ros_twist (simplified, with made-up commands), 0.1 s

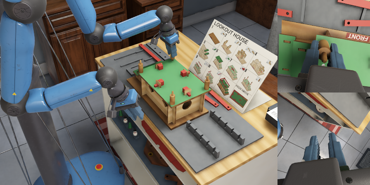R 363 -159 209, 42 9 -90, 90 -19 40, 20. L 518 280 198, 18 11 -98, 52 -86 0, 21. Base. Camera 430 -1030 1063, -5 76 -65, 100 3 -5

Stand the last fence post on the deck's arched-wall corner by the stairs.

right_twist: {linear: {x: 0.000, y: 0.000, z: 0.000}, angular: {x: 0.00, y: 0.00, z: 0.00}}
right_gripper: {position: 0.020}
left_twist: {linear: {x: 0.006, y: -0.002, z: -0.043}, angular: {x: 0.00, y: 0.00, z: 0.00}}
left_gripper: {position: 0.001}
cmd_vel: {linear: {x: 0.000, y: 0.000}, angular: {z: 0.00}}
